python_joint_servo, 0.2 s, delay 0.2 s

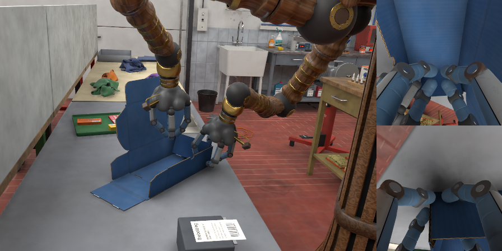R joints 42 35 -110 127 14 -108 41, 446 16 28, 34 -1 -94, 75 61 26, 30, tips 0 -22 172, 22 -3 172, 3 27 173, -29 -3 174. L joints 42 105 -121 125 -96 45 118, 544 118 142, 4 -20 -98, 80 59 -8, 16, tips 0 17 179, 18 0 179, 0 -19 179, -19 0 179. Torso joints 381. Base. Camera -51 1076 558, 46 -83 -33, -86 -50 6
right.servo_j([0.736, 0.615, -1.916, 2.225, 0.248, -1.881, 0.718])
right.gripper.move(0.030)
right.move_thumb(0.000, -0.022, 0.172)
right.move_index(0.022, -0.003, 0.172)
right.move_middle(0.003, 0.027, 0.173)
right.move_ring(-0.029, -0.003, 0.174)
left.servo_j([0.728, 1.825, -2.105, 2.178, -1.681, 0.785, 2.060])
left.gripper.move(0.016)
left.move_thumb(0.000, 0.017, 0.179)
left.move_index(0.018, 0.000, 0.179)
left.move_middle(0.000, -0.019, 0.179)
left.move_ring(-0.019, 0.000, 0.179)
torso.move(0.381)
base.move(0.000, 0.000, 0.000)

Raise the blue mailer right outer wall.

right.servo_j([0.734, 0.614, -1.915, 2.224, 0.245, -1.884, 0.720])
right.gripper.move(0.008)
right.move_thumb(0.000, -0.018, 0.169)
right.move_index(0.007, 0.000, 0.163)
right.move_middle(0.000, 0.011, 0.164)
right.move_ring(-0.007, 0.000, 0.163)
left.servo_j([0.538, 1.772, -2.098, 2.140, -1.756, 0.832, 2.270])
left.gripper.move(0.003)
left.move_thumb(0.000, 0.009, 0.179)
left.move_index(0.010, 0.000, 0.179)
left.move_middle(0.000, -0.012, 0.179)
left.move_ring(-0.012, 0.000, 0.179)
